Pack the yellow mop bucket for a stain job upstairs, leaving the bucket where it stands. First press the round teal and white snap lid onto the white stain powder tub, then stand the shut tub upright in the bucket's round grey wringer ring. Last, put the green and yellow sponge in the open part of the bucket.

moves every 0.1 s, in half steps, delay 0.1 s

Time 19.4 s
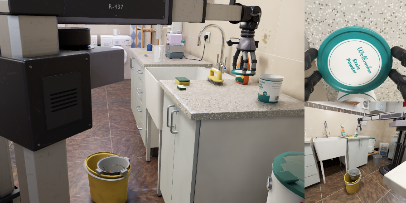C517 R606553562500600500492500600099t519441647i518557647m482557647r482441646e586491547

R558500504
R578500507
R590500508
R589500510
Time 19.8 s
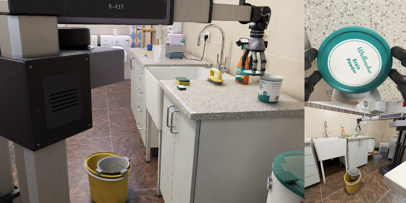C517 R621553564500600500492500600099t519441647i518557647m482557647r482441646e601491549

R588500508
R586500508
R564500505
R540500502
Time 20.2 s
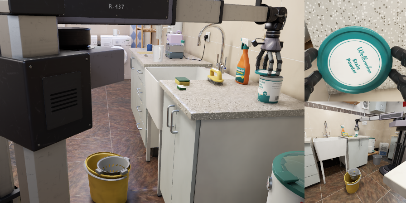C517 R637553565500600500492500600099t519441647i518557647m482557647r482441646e614491551

R518500500
R506500501
hold
hold
hold
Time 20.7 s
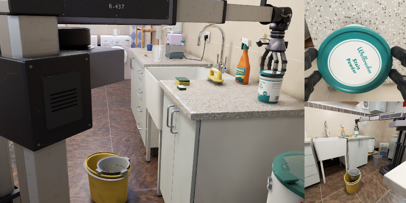C517 R640553565500600500492500600099t519441647i518557647m482557647r482441646e619491552

hold
R500502500
R500504500
R500506500
R500508500
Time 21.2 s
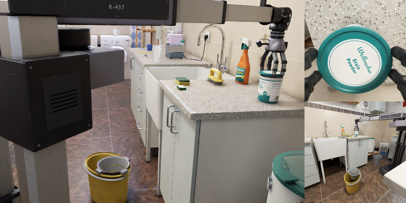C517 R640553565500600500492500600099t519441647i518557647m482557647r482441646e619491552

R500508500
R500510500
R500510500
R500510500
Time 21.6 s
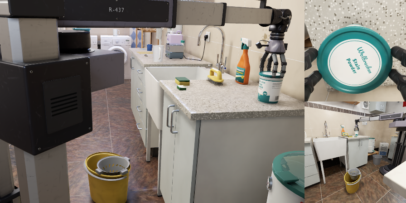C517 R640555565500600500492500600099t519441647i518557647m482557647r482441646e619494552

R500510500
R500508500
R500508500
R502508500500500500500
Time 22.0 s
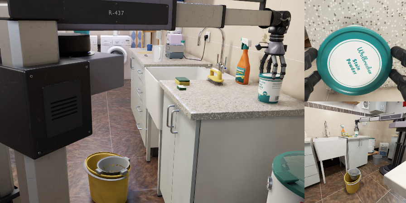C517 R640557565500600500492500600099t519441647i518556647m482557647r482441646e619495552

R500508500
R500500500e500498500
hold
hold
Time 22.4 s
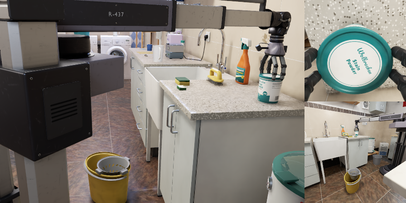C517 R641557565500600500492500600099t519441647i518556647m482557647r482441646e619496552

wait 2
Rt499506501i501488501m501487501r501514502
Rt500502501i500496501m500496501r500504501
Rt500499500i500501500m500501500r500499500
Rt500499500i500501500m500502500r500499500
Rt500498500i500502500m500502500r500499500
Rt500498500i500502500m500502500r500498500
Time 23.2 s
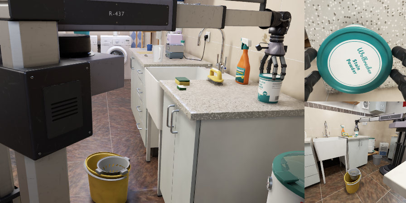C517 R640557565500600500492500600104t519439647i518559647m482560647r482439646e619496552

Rt500495500i500507500m500506500r500494500
Rr500495500
hold
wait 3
Rt500498500i500503500m500503500r500498501
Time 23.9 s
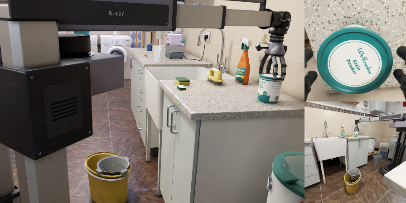C517 R640557565500600500492500600115t519434647i518566647m482566647r482433646e619496552

R500500500501500494500t500492500i500509500m500508500r500493501
R498500500501498488500
R496498500502498480500r500496500
R496494500503498474500
R496492500503496470500
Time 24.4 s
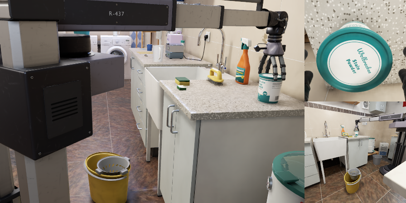C517 R640557565510599501491500600126t519426647i518574647m482574646r482426647e612496551

R494488499503496470500
R494484499503496470500
R496482498503498472500
R498486498502498478500
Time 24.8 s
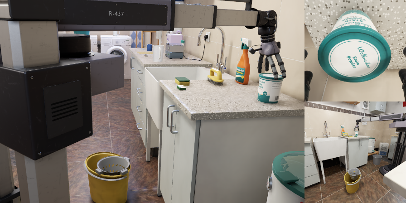C517 R640554565531595504488500599126t519426647i518574647m482574646r482426647e599496548

R498490500502498486500
hold
hold
hold
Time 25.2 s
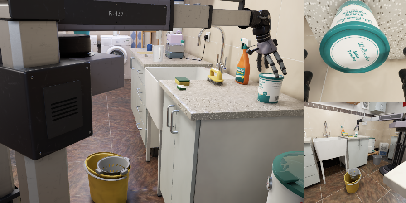C517 R640552565539592505487500599126t519426647i518574647m482574646r482426647e596496547

R500502500
R500512500e500512500
R500528500e500528500
R500544500e502540500
R500550500e502546500
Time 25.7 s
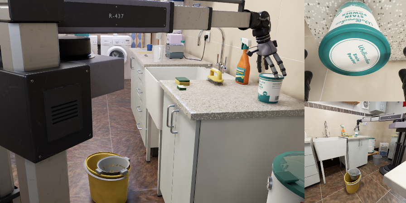C517 R640556565539592505487500599126t519426647i518574647m482574646r482426647e596501547

R500546500e498546500
R500532500e498534500
R500516500e498516500
hold
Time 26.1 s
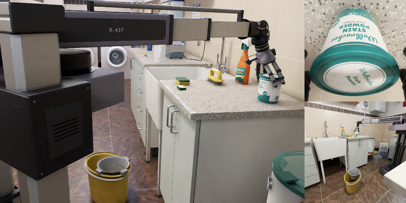C517 R640564565539592505487500599126t519426647i518574647m482574646r482426647e596508547

hold
Rt500504500i500496500m500496500r500504500
Rt500505500i500495500m500495500r500505500
Ri500495500m500495500
Rt500503500i500496500m500495500r500504500
Rt500503500i500496500m500495500r500504500
Rt500503500i500496500m500496500r500504500
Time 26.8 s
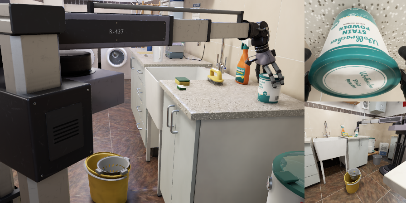C517 R640564565539592505487500599115t519434647i518565647m482564647r482435647e596507547

Rt500503500i500496500m500496500r500504500
Rt500503500i500496500m500496500r500504500
Rt500503500i500496500m500496500r500504500
Rt500503500i500496500m500496500r500503500
Rt500503500i500496500m500496500r500503500
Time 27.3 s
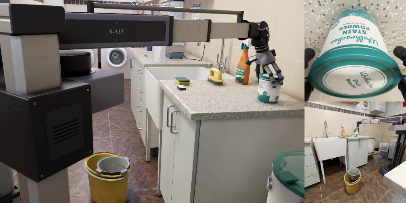C517 R640564565539592505487500599107t519437647i518561647m482560647r482439647e596507547

Rt500503500i500496500m500496500r500503500
Rt500503500i500496500m500496500r500504500
Rt500503500i500496500m500501500r500498500
Rt500504500i500496500m500501500
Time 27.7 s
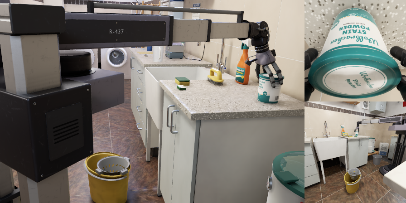C517 R640564565539592505487500599097t519442647i518555647m482557647r482441647e596507547

Ri500496500
Rt500503500i500496500
Rt500503500i500501500r500499500
Ri500501500
Rt500499500i500498500m500498500r500501500
Rt500506500i500487500m500487501r500512501
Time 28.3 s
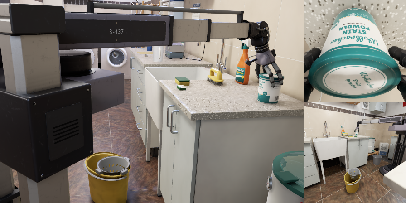C517 R640564565539592505487500599092t519446647i518554647m482557647r482439647e596507547

Rt500513500i500477499m500477500r500522501
Rt500517500i500473498m500474500r500525501
hold
Rm500477500
Rt500516500r500521501
hold
R500498498
R500488498e498488500
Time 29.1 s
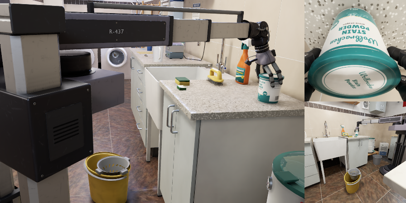C517 R640564565539592505487500599087t519447647i518551647m482553647r482444647e596507547

R500470498e498472500
R500454500e498458502
R498446500e494454501
R498452500e496458502
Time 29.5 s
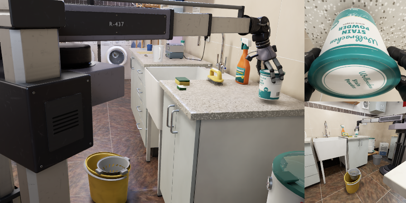C517 R640558565539592505487500599087t519447647i518551647m482553647r482444647e596502547

R498468500e500472502
Re500490502
hold
hold
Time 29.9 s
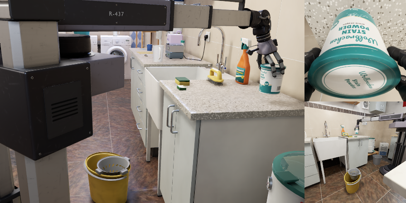C517 R640553565539592505487500599087t519447647i518551647m482553647r482444647e596496547

hold
R483498508500496500500
R462500518498492500500
R430500532498486502500
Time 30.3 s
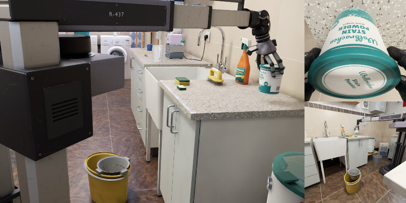C517 R638553566539592506485500599087t519447647i518551647m482553647r482444647e595496548

R409502544498482504500
R398502549497480506500
R396502551497480506500
R398502551498480504500
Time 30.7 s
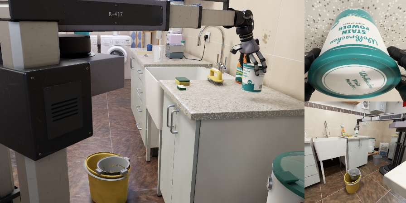C517 R619553575535593508473502596087t519447647i518550647m482553647r482444647e581496553

R398502549498478504500
R396504551498478504500
R396502551498478504500
R398502549500478504500
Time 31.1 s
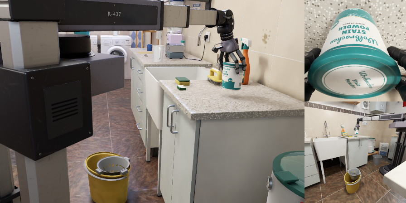C517 R598554586531594512458503591087t519447647i518550647m482553647r482444647e563496560

R400502547500480504500
R396502549500480504500
R398502551500478502500
R396500551500478502500
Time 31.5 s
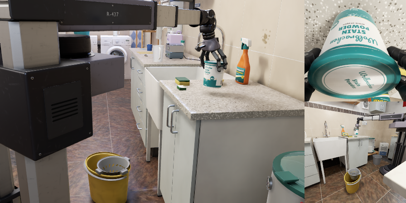C517 R577554596527595515445502584087t519447647i518550647m482553647r482444647e547496566

R398500549500478502500
R398500549500478504500
R400500549500478504500
R398500551500478502500
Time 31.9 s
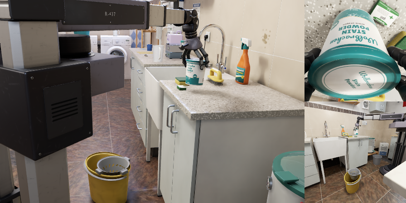C517 R553555608522596519431502572087t519447647i518550647m482553647r482444647e526496575

R398500549502480502500
R398500549502480502500
R400500549502478502500
R398500551502478500500
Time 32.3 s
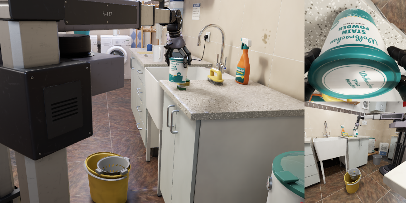C517 R531555619518596523421500561087t519447647i518550647m482553647r482444647e509496582

R398500551502478500500
R398500549502478500500
R398498549502478502500
R398498549502478502500
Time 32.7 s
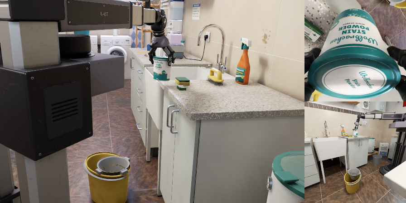C517 R510555629514595526412500548087t519447647i518550647m482553647r482444647e493496589

R398498549502478500500
R400498549502478500500
R398498549504478500500
R398496551504480500500
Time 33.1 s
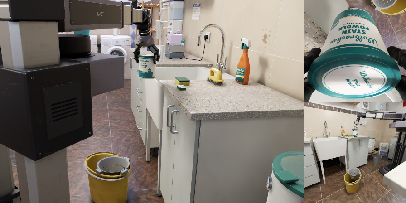C517 R488554640510595530406499534087t519447647i518550647m482553647r482444647e477496597

R398496549504480500500
R400498549502478500500
R398496549504478500500
R398496551504478498500
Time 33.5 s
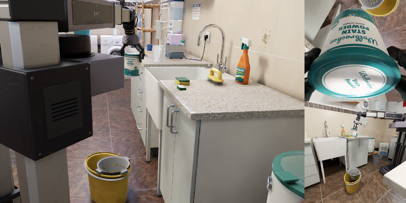C517 R470554649506594532402499521087t519447647i518550647m482553647r482444647e465496603

R396496549504478498500
R398496549504480498500
R406496546504482500500
R428496536504484500500
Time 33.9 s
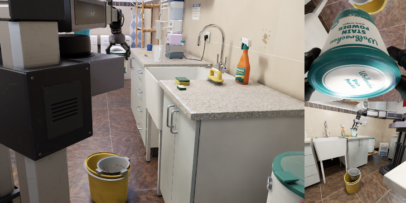C517 R448553660502593536400500506087t519447647i518550647m482553647r482444647e448496611

R455496521504490500500
R479498508502496500500
R492498501
hold
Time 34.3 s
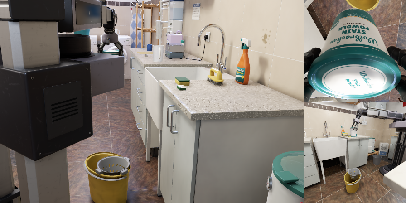C517 R440553664500593537400500500087t519447647i518550647m482553647r482444647e440496616

Rt499516500i501475498m501478500r501522502
hold
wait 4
R500500498
R500504498e500508498
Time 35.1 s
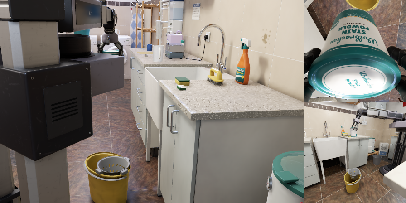C517 R440553664500593537400500500087t518447647i518551647m482553647r482444647e440496616

R500512498e500516496
R500520498e500524498
R500528498e500530498
R500532500e500536498
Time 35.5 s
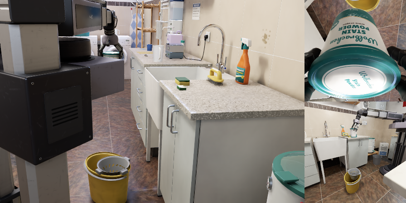C517 R440557664500593537400500500087t518447647i518551647m482553647r482444647e440500616

R500540500e500540500
R500546500e500544502
R500552498e500546502
R500556498e499546506
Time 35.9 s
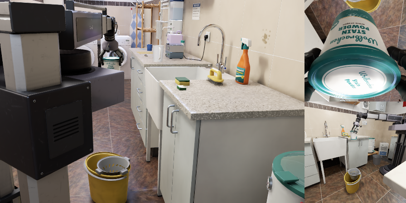C517 R440565664500593537400500500087t518447647i518551647m482553647r482444647e440506616

R500554498e500546504
R500552500e500546502
R500554498e500546500
R500556498e500546502
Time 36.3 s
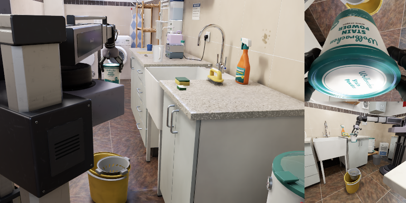C517 R440575664500593536400500500087t518447647i518551647m482553647r482444647e440516616

R500554498e500546500
R500552500e500546500
R500552500e500546500
R500552500e500546500
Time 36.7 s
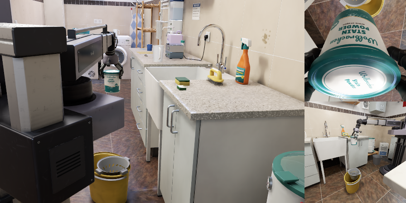C517 R440586664500593536400500500087t518447647i518551647m482553647r482444647e440529616

R500552498e500546500
R500554498e500546500
R500554498e500546502
R500554500e500546502
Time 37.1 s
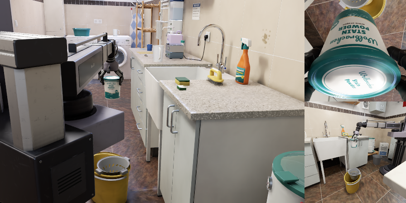C517 R440595664500593536400500500087t518447647i518551647m482553647r482444647e440536616

R500554498e500546502
R500552498e500546500
R498554498e500546500
R498554500e500546502
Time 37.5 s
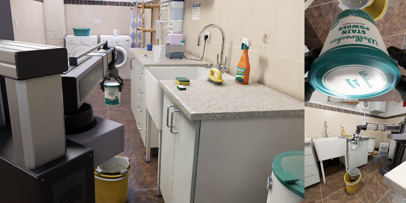C517 R440606664500593536400500500087t518447647i518551647m482553647r482444647e440549616

R500554500e500546502
R500554498e500546500
R500554498e500546500
R500554498e500546500
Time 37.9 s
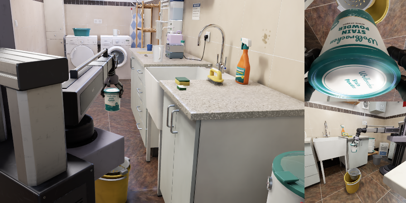C517 R440616664500593536400500500087t518447647i518551647m482553647r482444647e440559616

R500552500e500546500
R500556500e500546502
R500554500e500546502
R500554498e500546500
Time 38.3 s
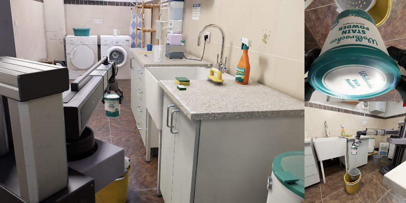C517 R440626664500593536400500500087t518447647i518551647m482553647r482444647e440569617

R500554498e500546500
R500552498e500546500
R500554500e500546500
R500554500e500546502
